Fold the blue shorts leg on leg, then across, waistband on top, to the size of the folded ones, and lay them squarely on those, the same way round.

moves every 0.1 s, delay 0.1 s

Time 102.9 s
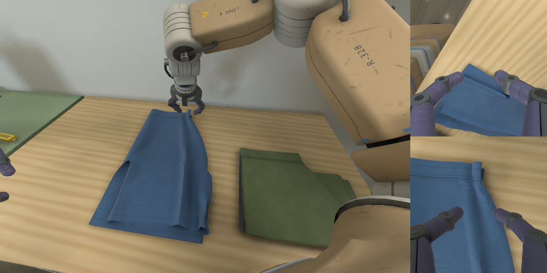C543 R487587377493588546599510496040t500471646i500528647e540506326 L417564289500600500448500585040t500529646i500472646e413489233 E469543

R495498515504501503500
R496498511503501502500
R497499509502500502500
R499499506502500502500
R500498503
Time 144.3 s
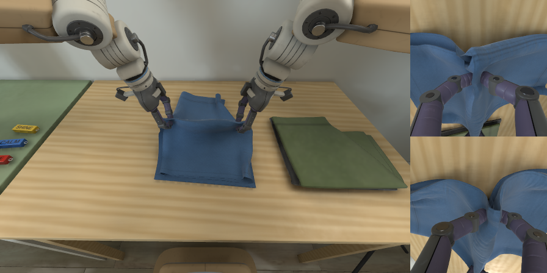C549 R528587342474595517500518402004t500505643i500526645e589515298 L477587342526595517500482598001t500508643i500490643e419507294 E500549

R500486501504500500500 L500485501505500500500
R500490500503500500500 L499490500503500500500
R500494499502500500500 L500494499
R500496499 L500496499501500500500
hold
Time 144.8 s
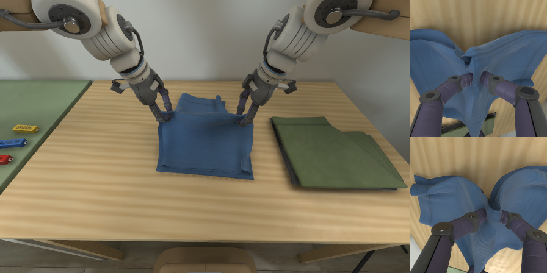C549 R528582343475594523500524403004t500505643i500526645e590512296 L477582343526594523500476597001t500508643i500491642e417504292 E500549

hold
hold
Lt500473483
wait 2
R500497499501500500500 L500497499501500500500
R500494500 L500495499
R501492500502500500500 L500492499502500500500
R501489501503500500500 L500489500503500500500
R501486502504500500500 L500486500504500500500
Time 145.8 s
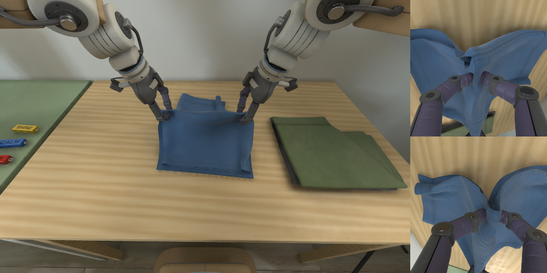C549 R528580344475594524500525403004t500505643i500526645e590511296 L477580343526593525500474597001t500508644i500490642e417503291 E500549

R500484503505500500500 L500483500505500500500
R500482503506500500500 L499481501506500500500
R500478504506500500500 L499479502507500500500i500535477
R500475506507500500500 L500476503508500500500
R500474506508500500500 L500474504508500500500
